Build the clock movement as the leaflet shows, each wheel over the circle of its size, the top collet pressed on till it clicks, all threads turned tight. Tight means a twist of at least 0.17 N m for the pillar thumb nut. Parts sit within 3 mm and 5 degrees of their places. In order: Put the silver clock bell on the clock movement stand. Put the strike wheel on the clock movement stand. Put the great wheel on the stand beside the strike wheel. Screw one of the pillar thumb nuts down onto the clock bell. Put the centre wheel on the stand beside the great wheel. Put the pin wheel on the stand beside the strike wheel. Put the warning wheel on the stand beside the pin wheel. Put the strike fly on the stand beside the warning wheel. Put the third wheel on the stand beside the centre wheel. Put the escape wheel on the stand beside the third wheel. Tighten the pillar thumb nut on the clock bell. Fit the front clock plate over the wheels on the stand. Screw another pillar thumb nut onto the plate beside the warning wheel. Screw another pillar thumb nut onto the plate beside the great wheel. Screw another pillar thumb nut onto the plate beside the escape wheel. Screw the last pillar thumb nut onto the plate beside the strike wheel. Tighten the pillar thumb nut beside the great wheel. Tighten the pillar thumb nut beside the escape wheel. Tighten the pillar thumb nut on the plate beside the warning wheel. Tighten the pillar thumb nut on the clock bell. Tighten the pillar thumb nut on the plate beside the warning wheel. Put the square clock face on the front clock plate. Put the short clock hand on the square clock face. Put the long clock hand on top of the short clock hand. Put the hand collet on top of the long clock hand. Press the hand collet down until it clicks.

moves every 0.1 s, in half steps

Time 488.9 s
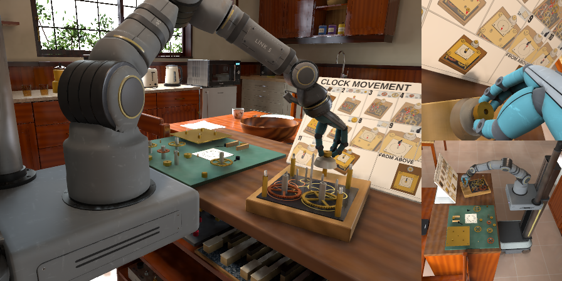C515 R575554435496600502600504506017t511522604i521551606m506551604e483470414

R500496502496606497500
R499496504496604497500
R499496504496604497500
R499498504496604497500
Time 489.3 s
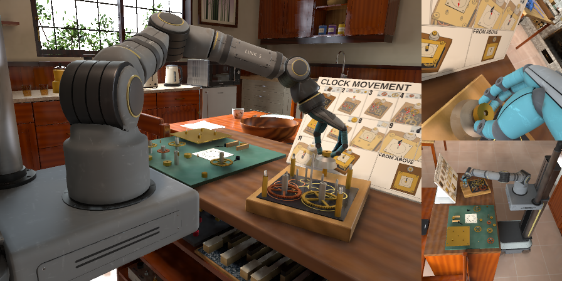C515 R575554435497600503590504457017t510521604i521550606m506551605e476488428

R500498502498600500500t506515496
R498498502498590500500
R498498502498568500500
Rt508515496i498490496m499493497
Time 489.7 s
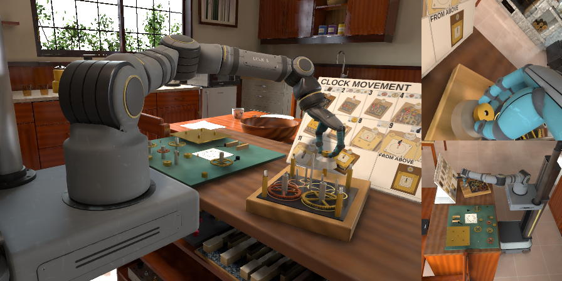C515 R575554434500600503556502417017t510522604i521550606m506552605e482498430

R499498504498518502500
hold
hold
hold
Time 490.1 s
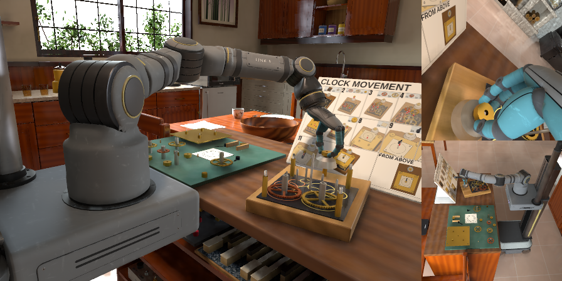C515 R575554434500600503551502414017t511522604i521550606m505552605e485500429

R500500500500500500500
Rt508515496i497489496
hold
Rm500495498
